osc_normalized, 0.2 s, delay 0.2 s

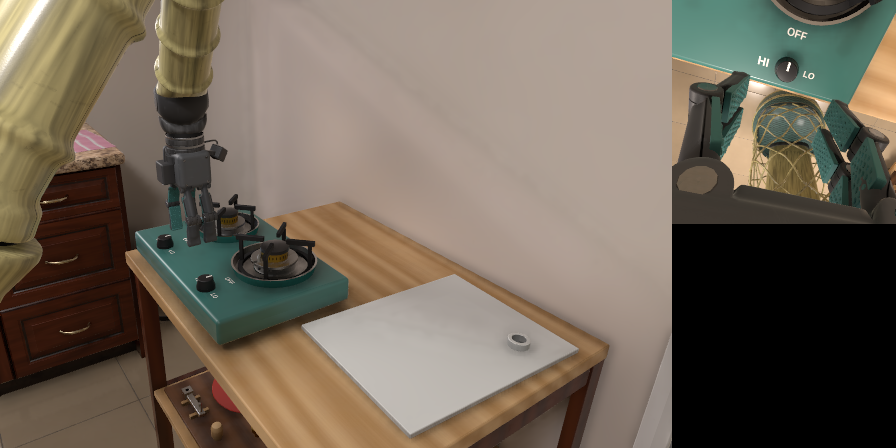R 588 38 193, 0 -1 -100, -30 -95 1, 70. Camera 19 -689 602, 74 53 -40, 60 -80 3

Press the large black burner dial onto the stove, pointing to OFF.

[-0.007, 0.004, 0.018, 0.000, 0.000, 0.000, -0.25]
